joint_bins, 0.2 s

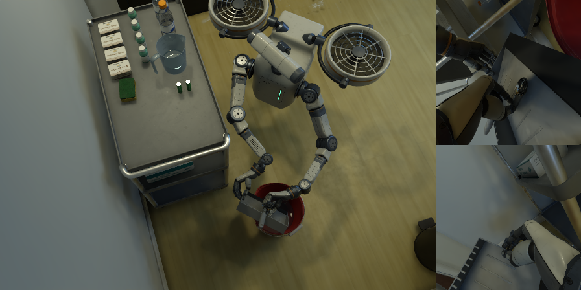R joints 82 -16 -107 52 -165 81 12, 639 101 477, 91 35 -22, 34 -94 -9, 0, tips 15 38 124, 22 51 124, 4 54 125, -12 54 121, -28 51 109. L joints 36 43 -27 71 -54 33 17, 647 243 452, 100 -1 -9, 1 100 0, 0, tips 16 -37 125, 16 -56 126, 6 -44 74, -10 -40 66, -21 -39 60. Torso joints 30. Camera 1049 234 2300, -31 -18 -93, -46 89 -2

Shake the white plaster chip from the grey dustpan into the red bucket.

132 124 113 127 129 130 142 0 128 128 128 128 128 128 128 128 128 128 128 128 128 128 128 122 122 141 126 134 132 107 1 128 128 128 128 128 128 128 128 128 128 128 128 128 128 128 128
